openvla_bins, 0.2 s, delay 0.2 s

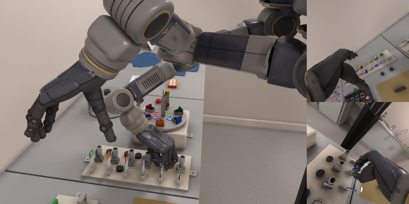R 27 186 835, 4 90 43, 97 6 -23, 14, tips 15 32 124, 24 61 126, 6 61 125, -10 40 66, -21 40 59. L -129 51 466, -1 90 44, 98 9 -16, 96, tips 15 12 123, 21 -106 124, 4 -106 125, -13 -107 122, -28 -104 102. Base. Camera 612, 1 -90 -44

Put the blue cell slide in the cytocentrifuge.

128 127 128 128 128 128 39 128 128 128 128 128 128 128 128 128 128 128 128 128 128 128 128 128 128 128 128 128 255 128 128 128 128 128 128 128 128 128 128 128 128 128 128 128 128 128 128
